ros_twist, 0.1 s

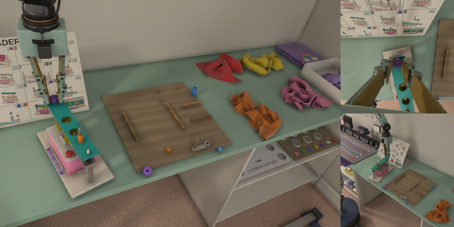R 617 237 177, 0 0 -100, 66 -75 0, 27. Base. Camera 78 -310 780, 72 20 -66, 39 -91 14

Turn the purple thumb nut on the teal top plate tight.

twist: {linear: {x: 0.000, y: 0.000, z: 0.000}, angular: {x: 0.01, y: 0.00, z: -1.54}}
gripper: {position: 0.000}
cmd_vel: {linear: {x: 0.000, y: 0.000}, angular: {z: 0.00}}
